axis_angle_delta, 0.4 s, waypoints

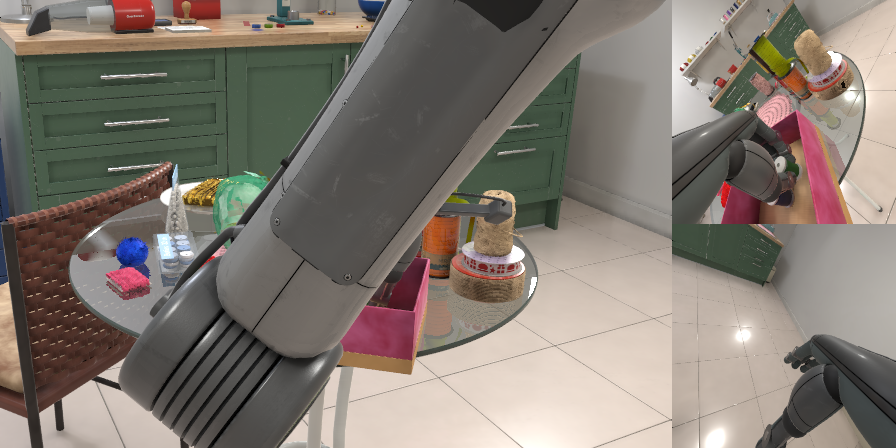R 687 -495 253, 0 0 -100, 100 0 0, 114, tips 18 -13 147, 25 124 148, 5 125 149, -15 125 145, -33 123 122. L 492 509 53, 3 19 -98, -94 -32 -9, 8, tips 18 -40 148, 29 -66 149, 8 -67 149, -12 -51 67, -26 -49 61. Camera -328 319 452, 90 27 -35, 29 -96 3

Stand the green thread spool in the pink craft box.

right position: 0.0 0.0 0.0; rotation: -0.10 -0.99 0.04 0.1
left position: 0.0 0.0 -1.8; rotation: 0.27 -0.95 0.14 0.2; gripper: 0.0; thumb: 0.1 -1.1 -0.3; index: -0.1 0.5 -0.2; middle: -0.1 0.6 -0.3; ring: 0.0 0.0 0.0; little: 0.1 0.1 0.1
